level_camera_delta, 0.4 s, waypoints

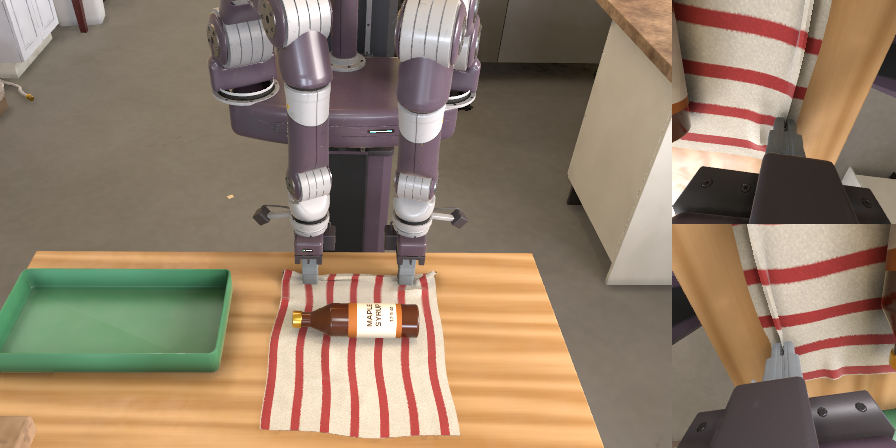R -39 831 868, 0 100 0, -2 0 -100, 2. L 142 831 868, 0 100 0, 2 0 100, 2. Base. Camera 1705, 1 63 78, 100 -1 0

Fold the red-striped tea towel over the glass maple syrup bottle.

R500504498500501500502 L500503496500500500502 B500500500
